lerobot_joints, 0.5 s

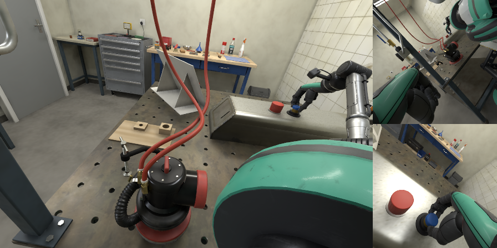R joints -40 67 103 52 57 -78 -19, 132 -879 183, 7 -5 -100, 59 -80 9, 21, tips 13 27 124, 26 63 126, 6 62 124, -10 43 56, -22 42 51. L joints 56 109 -46 111 -16 77 94, 345 320 216, 5 -42 -90, -9 90 -43, 0, tips 21 -44 80, 17 -47 124, 6 -44 74, -10 -40 66, -22 -38 60. Torso joints 224. Base. Head -50 28. Camera 123 -63 444, 49 -68 -54, -76 -64 12
{"right_j1.pos": -39.6, "right_j2.pos": 67.3, "right_j3.pos": 102.6, "right_j4.pos": 52.2, "right_j5.pos": 56.7, "right_j6.pos": -77.6, "right_j7.pos": -18.6, "right_grip.pos": 22, "right_thumb_x.pos": 13.0, "right_thumb_y.pos": 26.8, "right_thumb_z.pos": 123.5, "right_index_x.pos": 26.2, "right_index_y.pos": 63.2, "right_index_z.pos": 125.6, "right_middle_x.pos": 6.0, "right_middle_y.pos": 61.9, "right_middle_z.pos": 123.7, "right_ring_x.pos": -9.9, "right_ring_y.pos": 43.4, "right_ring_z.pos": 55.7, "right_little_x.pos": -22.0, "right_little_y.pos": 41.9, "right_little_z.pos": 50.7, "left_j1.pos": 55.6, "left_j2.pos": 108.9, "left_j3.pos": -46.0, "left_j4.pos": 111.1, "left_j5.pos": -15.5, "left_j6.pos": 77.1, "left_j7.pos": 94.0, "left_grip.pos": 0, "left_thumb_x.pos": 20.7, "left_thumb_y.pos": -44.0, "left_thumb_z.pos": 80.2, "left_index_x.pos": 17.3, "left_index_y.pos": -47.1, "left_index_z.pos": 124.3, "left_middle_x.pos": 6.0, "left_middle_y.pos": -43.6, "left_middle_z.pos": 74.0, "left_ring_x.pos": -10.4, "left_ring_y.pos": -40.0, "left_ring_z.pos": 66.1, "left_little_x.pos": -21.9, "left_little_y.pos": -38.3, "left_little_z.pos": 59.9, "t1.pos": 223.9, "forward.pos": 0.0, "left.pos": 0.0, "turn_left.pos": 0.0, "pan.pos": -50.0, "tilt.pos": 27.9}

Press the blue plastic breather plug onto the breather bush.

{"right_j1.pos": -40.4, "right_j2.pos": 68.5, "right_j3.pos": 104.9, "right_j4.pos": 52.1, "right_j5.pos": 54.8, "right_j6.pos": -80.0, "right_j7.pos": -18.2, "right_grip.pos": 27, "right_thumb_x.pos": 13.1, "right_thumb_y.pos": 24.5, "right_thumb_z.pos": 123.1, "right_index_x.pos": 26.3, "right_index_y.pos": 66.4, "right_index_z.pos": 125.5, "right_middle_x.pos": 6.0, "right_middle_y.pos": 65.0, "right_middle_z.pos": 123.8, "right_ring_x.pos": -10.0, "right_ring_y.pos": 43.6, "right_ring_z.pos": 55.6, "right_little_x.pos": -21.2, "right_little_y.pos": 41.0, "right_little_z.pos": 51.3, "left_j1.pos": 55.6, "left_j2.pos": 108.9, "left_j3.pos": -45.9, "left_j4.pos": 111.1, "left_j5.pos": -15.5, "left_j6.pos": 77.1, "left_j7.pos": 94.1, "left_grip.pos": 0, "left_thumb_x.pos": 20.7, "left_thumb_y.pos": -44.0, "left_thumb_z.pos": 80.1, "left_index_x.pos": 16.9, "left_index_y.pos": -48.4, "left_index_z.pos": 125.0, "left_middle_x.pos": 6.0, "left_middle_y.pos": -42.9, "left_middle_z.pos": 73.3, "left_ring_x.pos": -10.5, "left_ring_y.pos": -40.1, "left_ring_z.pos": 66.1, "left_little_x.pos": -22.1, "left_little_y.pos": -38.7, "left_little_z.pos": 60.3, "t1.pos": 223.7, "forward.pos": 0.0, "left.pos": 0.0, "turn_left.pos": 0.0, "pan.pos": -49.9, "tilt.pos": 28.0}
